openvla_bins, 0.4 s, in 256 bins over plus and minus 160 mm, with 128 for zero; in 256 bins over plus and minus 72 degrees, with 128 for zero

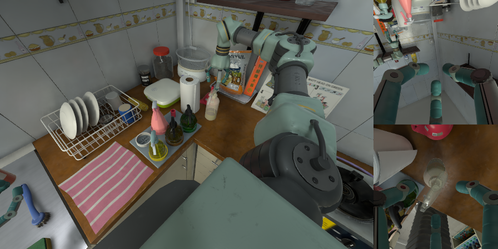R 157 -221 747, -1 66 75, 81 45 -38, 73, tips 0 -45 147, 38 22 147, -39 23 147. L -453 160 353, 28 -72 63, -89 5 46, 26, tips 0 21 146, 18 -11 147, -18 -10 146. Base. Head -44 49. Camera 671, 0 -66 -75

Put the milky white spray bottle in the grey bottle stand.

128 155 153 128 130 129 132 128 128 128 128 128 128 128 128 128 128 128 128 128 128 128 47 128 128 128 128 128 128 128 128 128 128 128 128 128 128
